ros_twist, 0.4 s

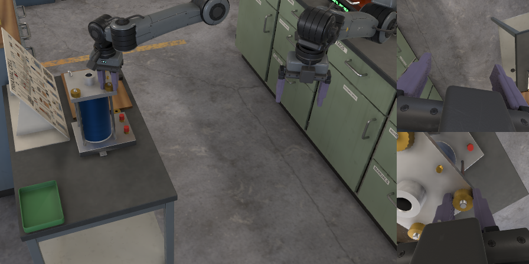R 227 -628 267, 0 0 -100, 3 100 0, 31. L 461 -55 467, 0 0 -100, 0 -100 0, 94. Base. Camera 1428 -232 1191, -74 -6 -67, -11 99 4

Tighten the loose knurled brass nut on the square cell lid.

right_twist: {linear: {x: 0.000, y: 0.000, z: 0.000}, angular: {x: 0.00, y: 0.00, z: -0.18}}
right_gripper: {position: 0.041}
left_twist: {linear: {x: 0.000, y: 0.000, z: 0.000}, angular: {x: 0.00, y: 0.00, z: 0.00}}
left_gripper: {position: 0.094}
cmd_vel: {linear: {x: 0.000, y: 0.000}, angular: {z: 0.000}}
